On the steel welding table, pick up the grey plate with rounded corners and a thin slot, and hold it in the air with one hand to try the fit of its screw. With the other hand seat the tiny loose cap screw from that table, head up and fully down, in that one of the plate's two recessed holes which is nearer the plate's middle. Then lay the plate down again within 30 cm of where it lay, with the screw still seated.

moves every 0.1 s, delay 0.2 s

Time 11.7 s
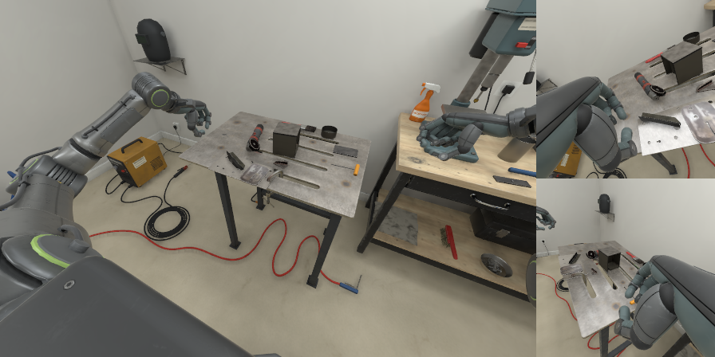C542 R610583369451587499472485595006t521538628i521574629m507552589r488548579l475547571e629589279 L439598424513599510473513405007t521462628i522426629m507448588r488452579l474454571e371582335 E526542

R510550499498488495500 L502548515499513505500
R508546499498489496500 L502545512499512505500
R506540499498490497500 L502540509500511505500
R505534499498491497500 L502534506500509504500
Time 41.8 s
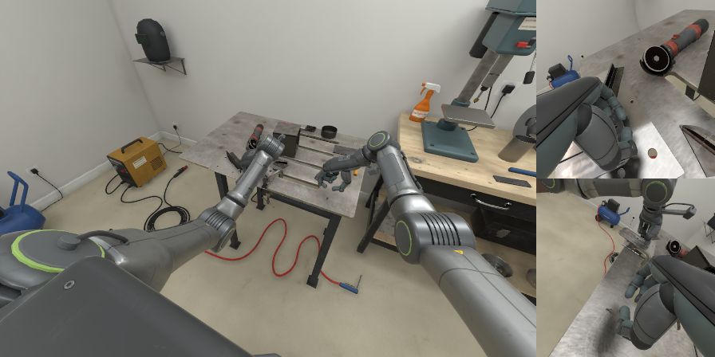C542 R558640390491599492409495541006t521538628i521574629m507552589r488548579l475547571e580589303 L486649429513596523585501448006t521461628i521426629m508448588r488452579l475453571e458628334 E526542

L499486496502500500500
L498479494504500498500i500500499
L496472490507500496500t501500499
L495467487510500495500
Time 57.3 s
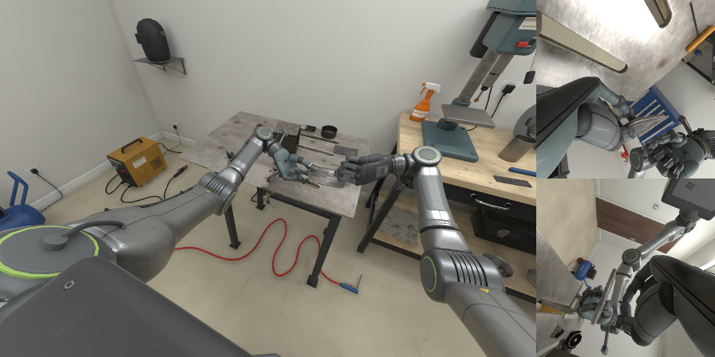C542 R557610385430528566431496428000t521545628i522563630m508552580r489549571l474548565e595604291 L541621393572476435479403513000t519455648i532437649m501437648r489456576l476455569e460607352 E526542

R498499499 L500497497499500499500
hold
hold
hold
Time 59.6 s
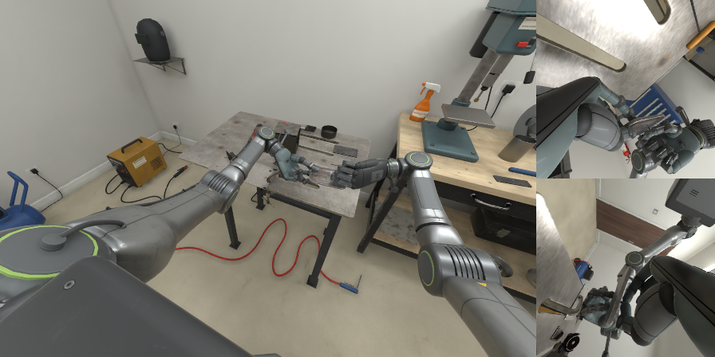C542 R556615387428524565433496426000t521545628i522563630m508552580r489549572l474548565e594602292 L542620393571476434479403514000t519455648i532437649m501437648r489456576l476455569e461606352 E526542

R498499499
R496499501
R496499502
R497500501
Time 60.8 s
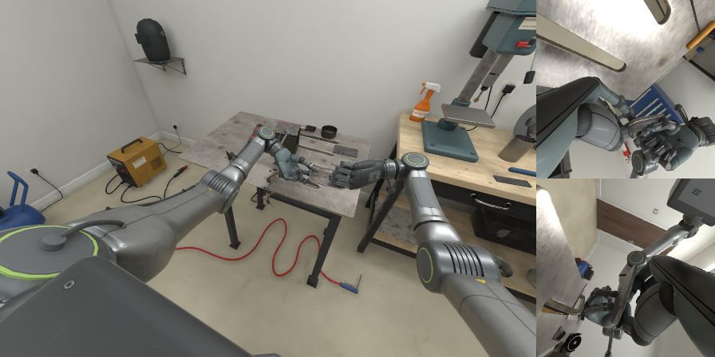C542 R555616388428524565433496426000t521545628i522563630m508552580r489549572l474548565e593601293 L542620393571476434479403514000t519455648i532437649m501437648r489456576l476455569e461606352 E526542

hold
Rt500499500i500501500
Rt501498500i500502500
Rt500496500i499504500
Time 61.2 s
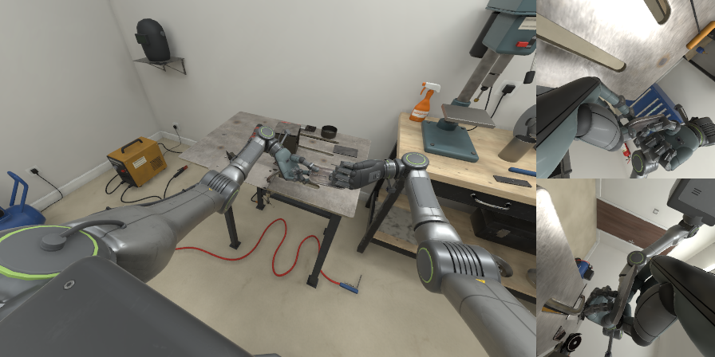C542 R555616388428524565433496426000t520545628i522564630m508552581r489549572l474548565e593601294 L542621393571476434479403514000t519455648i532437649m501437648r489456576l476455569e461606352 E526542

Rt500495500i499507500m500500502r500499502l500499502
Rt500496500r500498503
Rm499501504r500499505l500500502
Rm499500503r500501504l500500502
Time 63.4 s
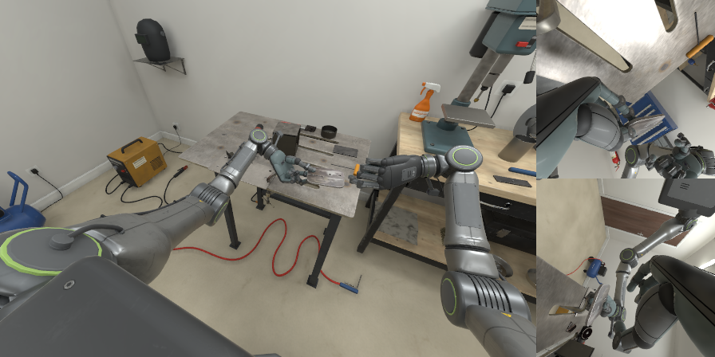C542 R574603370443541571421498438038t517517639i518594639m508552589r489548579l475547571e607613278 L537621392582477447478403510000t519455648i532437649m501437648r489456576l476455569e448618345 E526542

R524493475495506495500 L474501489499476498500
R515495484497504497500 L474502489499476498500
L474502489499476498500
L475503489499476498500
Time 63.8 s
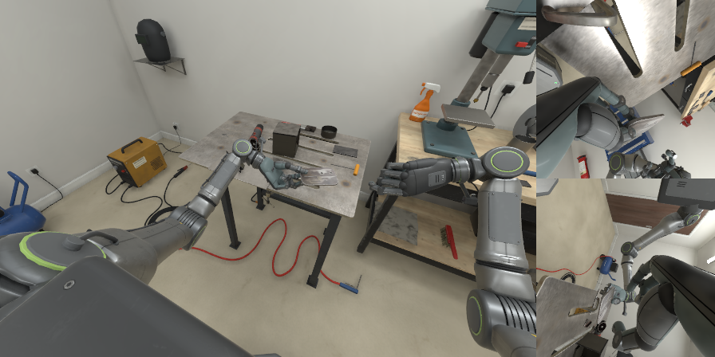C542 R583601362452549573417500445039t518517638i518594639m508552589r489548579l475547571e614615273 L531621390592476469477403505000t519455648i532437649m501437648r489456576l476455569e436628336 E526542

L476505489500476499500
L477506489500476499500
L478508489500476499500
L480509490500476498500
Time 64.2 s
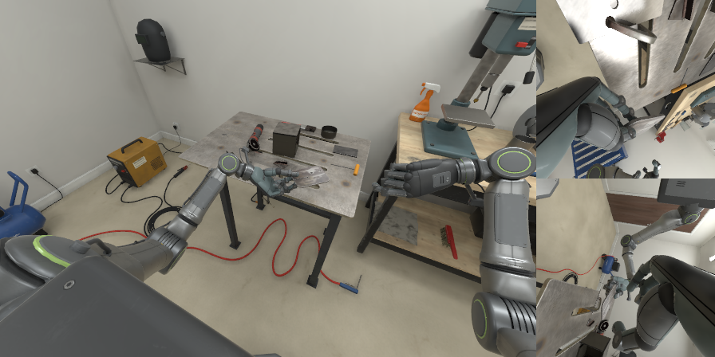C542 R584601361453550573416500446039t518517638i518594639m508552589r489548579l475547571e615615271 L523624389597476495476403498000t519455648i532437649m501437648r489456576l476455569e422637323 E526542

L482511491500476498500
L483513492500476498500
L485515492500476499500
L488517492501476499500
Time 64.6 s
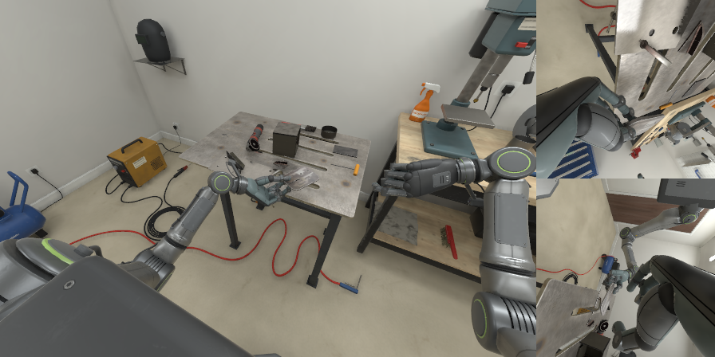C542 R584601361453550573416500446039t518517638i518594639m508552589r489548579l475547571e615615272 L516628388595476522478403492000t519455648i532437649m501437648r489456576l476455569e415644309 E526542

L491518493501476499500
L494520494501476499500
L496521495500478499500
L497524497500484499500
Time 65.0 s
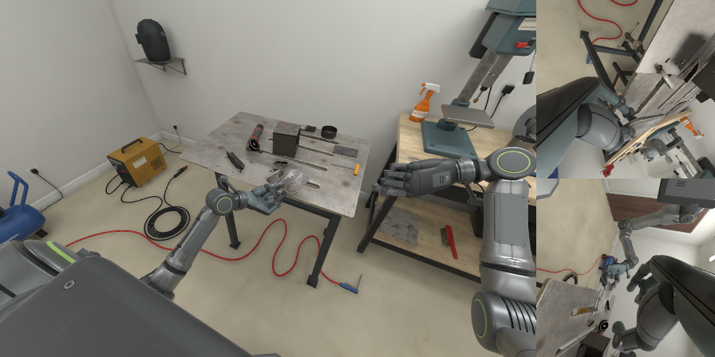C542 R584601361453550573416500446039t518517638i518594639m508552589r489548579l475547571e615615272 L511634387585476547481403486000t519455648i532437649m501437648r489456576l476455569e418651293 E526542

L498526498
L498526499
L499522499
L499517499
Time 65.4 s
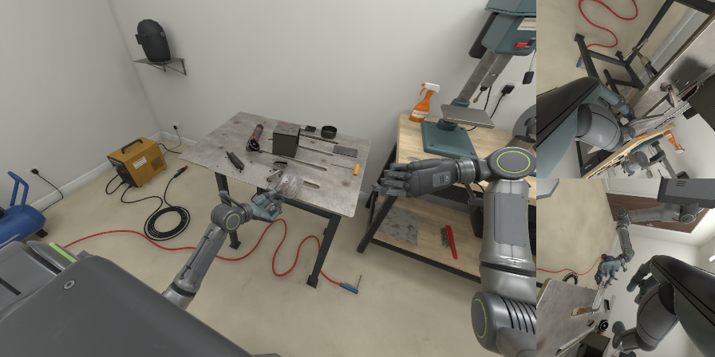C542 R584601362453550573416500446039t518517638i518594639m508552589r489548579l475547571e615615272 L509642387576476561483403483000t519455648i532437649m501437648r489456576l476455569e426656279 E526542

L500512499500499500500
L500508499500499501500
L500505499499500502500
L500503499499500503500
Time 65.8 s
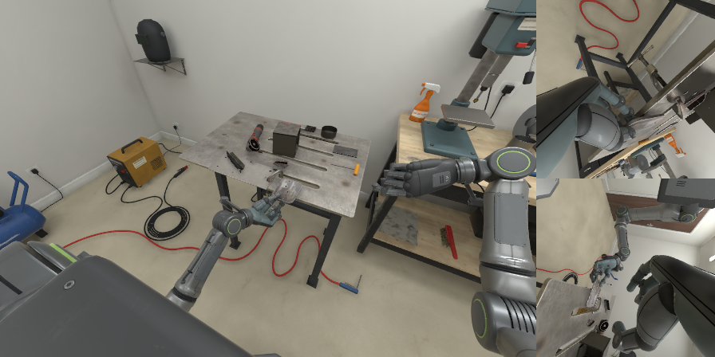C542 R584601362453550573416500446039t518517638i518594639m508552589r489548579l475547571e615615272 L509649387575476562483403483000t519455648i532437649m501437648r489456576l476455569e427656276 E526542

L500502499498500503500
hold
hold
hold
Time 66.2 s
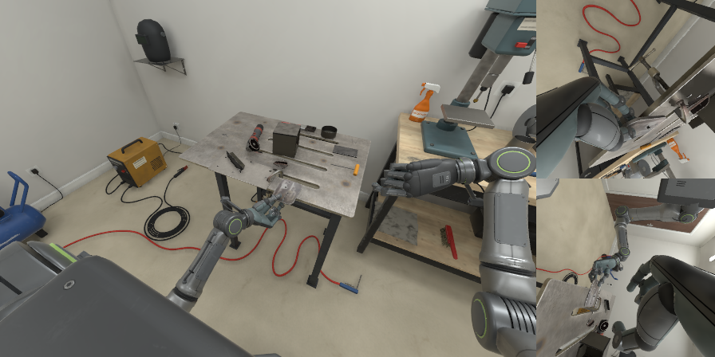C542 R584601362453550573416500446039t518517638i518594639m508552589r489548579l475547571e615615272 L509650387576480562486402485000t519455648i532437649m501437648r489456576l476455569e428657276 E526542

hold
hold
R500499499
R500499500
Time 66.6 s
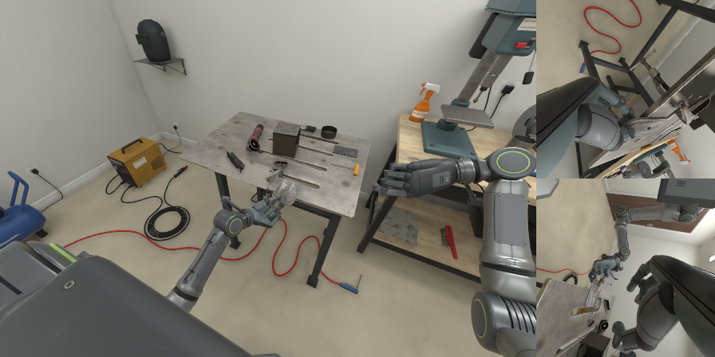C542 R584601362453550573416500446039t518517638i518594639m508552589r489548579l475547571e615615272 L509650387576481562487402486000t519455648i532437649m501437648r489456576l476455569e429657277 E526542

hold
R500499500
hold
hold
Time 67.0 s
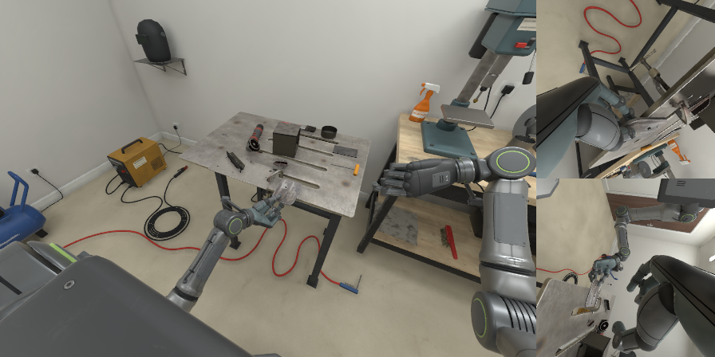C542 R584601362453550573416500446039t518517638i518594639m508552589r489548579l475547571e615614272 L509651387576481562487402486000t519455648i532437649m501437648r489456576l476455569e429656277 E526542

Lt501462481i492517492m505515492r500502501l500501501
L500500499t499481493i496508497m502508497r500501501
Lt500501500i501500500m497501500r500499500l500499500
Lm494500500r500499499l500499499
Lt501500500i501499500
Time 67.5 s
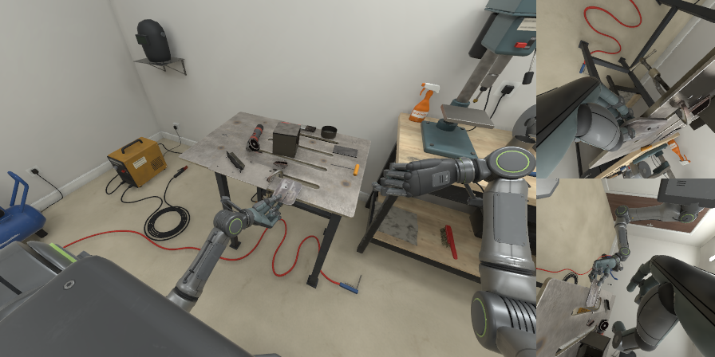C542 R585601362453550573416500446039t518517638i518594639m508552589r489548579l475547571e615614272 L509651387576481562487402486002t518456648i531437649m503437649r489457577l476456570e428657277 E526542

Lt500498499m499498500
Lt500499499i500497500m500497500r500499500
Lt500502499i499493500m501493500r500498501l500499501
Lt499505499i500490500m502489500
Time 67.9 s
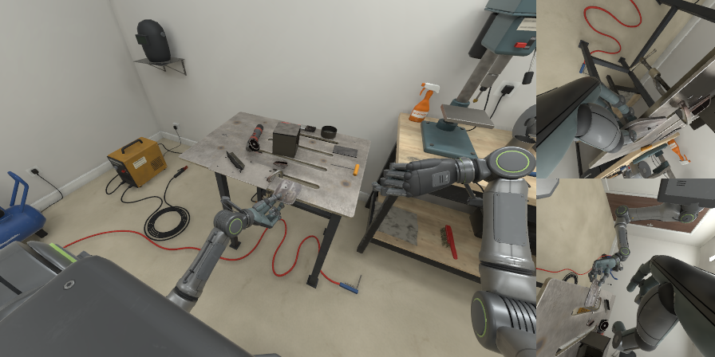C542 R584601362453550573416500446039t518517638i518594639m508552589r489548579l475547571e615614272 L509651387576481562487402486007t519459648i532435649m501435648r489456576l475455569e428657277 E526542

Lt499507499i498491500m503489501l500499501
Lt499505500i498494500m503494501r499498501l500499501
Lt500502500i497497500m504498500
Lt500499501m503500500
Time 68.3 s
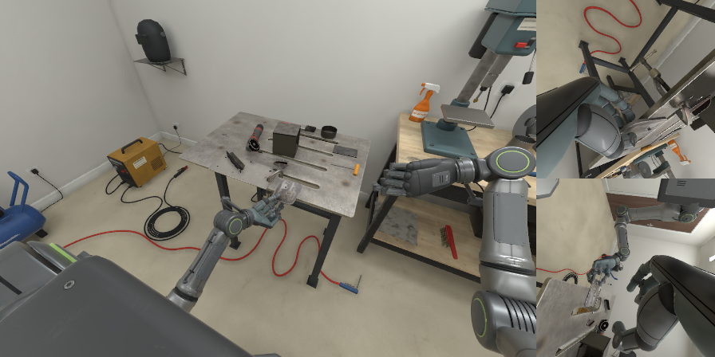C542 R584601362453550573416500446039t518517638i518594639m508552589r489548579l475547571e615614272 L509651387576481562487402486023t518465647i530425649m504424649r489454577l475454570e428657277 E526542

Lr500499501
hold
hold
hold
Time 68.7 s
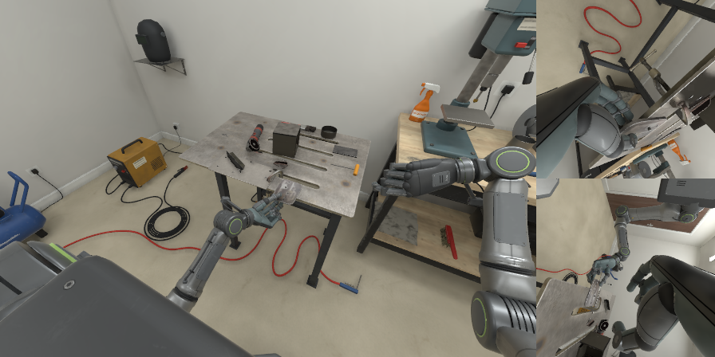C542 R584601362453550573416500446039t518517638i518594639m508552589r489548579l475547571e615614272 L509651387576481562487402486024t518465648i528423649m507423649r488452578l475453571e428657277 E526542

hold
hold
L500500500
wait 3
L497499495t500502500i500498500m500498500
L494499489500500501500t500506500i500495500m500495500
L492500484499501504500t500509500i500492500m500492500
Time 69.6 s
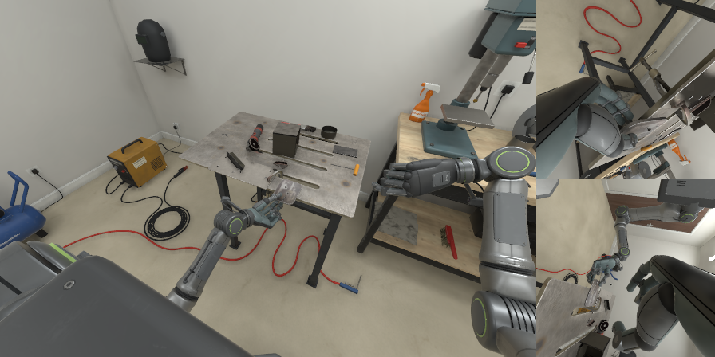C542 R584601362453550573416500446039t518517638i518594639m508552589r489548579l475547571e615614272 L509651387576481562487402486024t518465648i528423649m507423649r488452579l475453571e429657277 E526542

L491500481497501508500t500510500i500490500m500490500
L492500480495502513500t500510500i500490500m500490500
L493502480493502517500
L495505482492502519500
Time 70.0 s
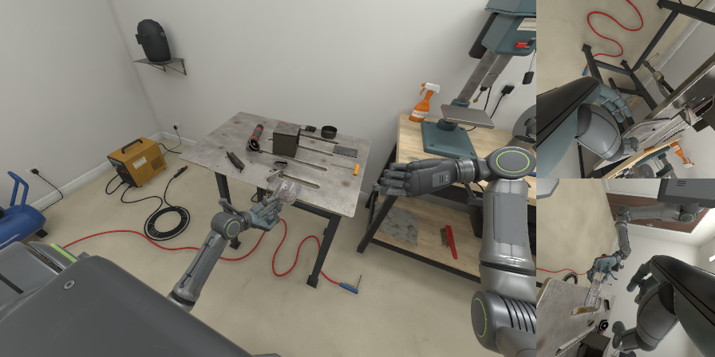C542 R584601362453550573416500446039t518517638i518594639m508552589r489548579l475547571e615614272 L507651383577484562490401487042t518474648i528415649m507414649r488452579l475453571e427657274 E526542

L497507485492502519500
L499509491492502518500
L502510498493502516500
L505507505495501511500
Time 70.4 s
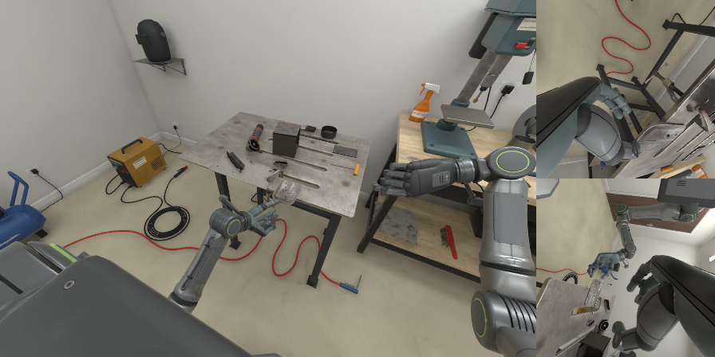C542 R585601362453550573416500446039t518517638i518594639m508552589r489548579l475547571e615614272 L505654377579505560510401495055t518480648i528408649m507408649r488452579l475453571e430657274 E526542

L507504510
L508500514
L508498516
L509497518
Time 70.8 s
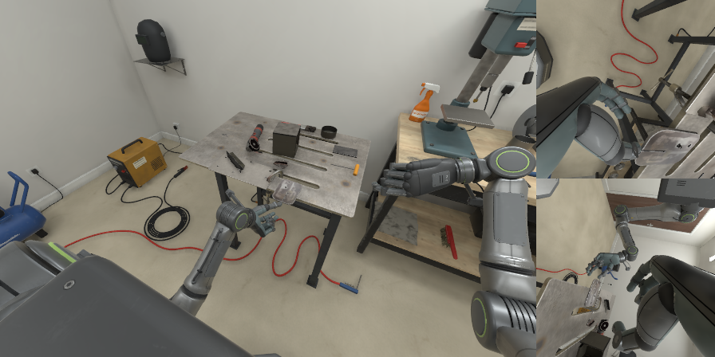C542 R584601362453550573416500446039t518517638i518594639m508552589r489548579l475547571e615614272 L506658378579520558524403501055t517480648i528408649m507408649r488452579l475453571e436657279 E526542

L510497520
L510497520t502500500
L510497519
L509497518
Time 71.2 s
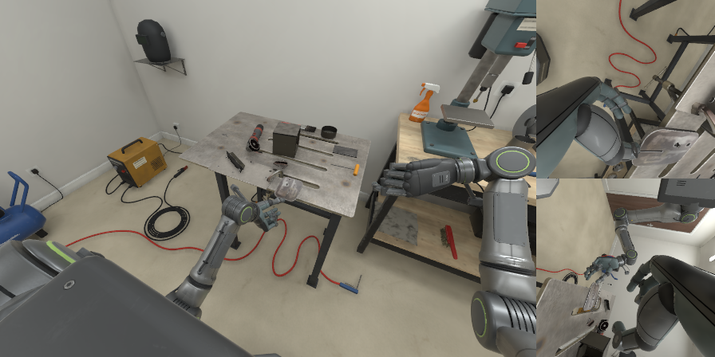C542 R584601362453550573416500446039t518517638i518594639m508552589r489548579l475547571e615614272 L510657385579521558525403501054t516480648i528408649m507408649r488452579l475453571e438655287 E526542

L508497517t502501500
L507498514
L505499511t503502500
L504499508
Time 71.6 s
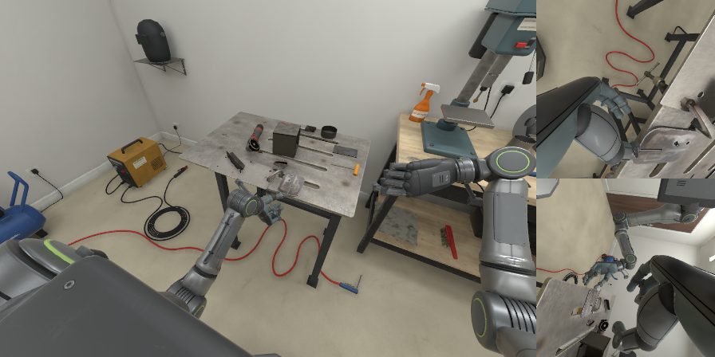C542 R584601362453550573416500446039t518517638i518594639m508552589r489548579l475547571e615614272 L512657390579521558524403501053t517479648i528408649m507408649r488452579l475453571e440654292 E526542

L503500507
hold
hold
L501499500t501499500
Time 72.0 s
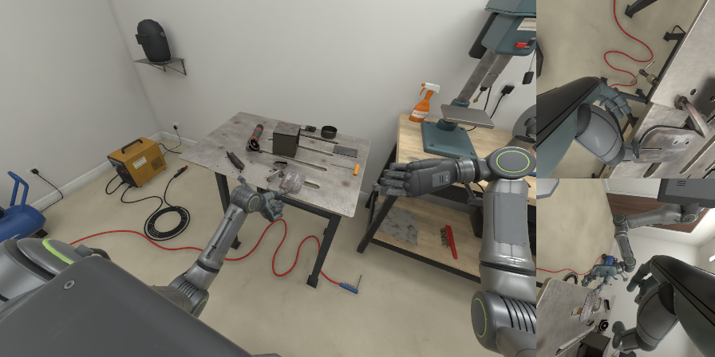C542 R584601362453550573416500446039t518517638i518594639m508552589r489548579l475547571e615614272 L514657393579521558525403501055t518481648i528408649m507408649r488452579l475453571e441653295 E526542

hold
hold
L494499490501500498500t500504500i500496500m500496500
L488498480503501496500t500508500i500492500m500493500
L477495470505502493500t500512500i500490500m500490500
